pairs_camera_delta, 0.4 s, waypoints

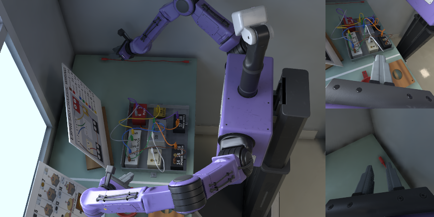R -235 -267 2054, -69 9 72, 42 -76 50, 29. L -118 245 1515, 48 -25 84, 83 45 -33, 0. Base. Camera 1624, -3 -56 -83

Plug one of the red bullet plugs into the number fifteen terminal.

R: position x=-51 y=+11 z=+68 rotation rx=+4.3 ry=-10.6 rz=+3.2 | L: position x=-1 y=-1 z=+0 rotation rx=+0.0 ry=+0.2 rz=-0.2 grip=+1 | base forward=+0 left=+0 turn_left=+0.0
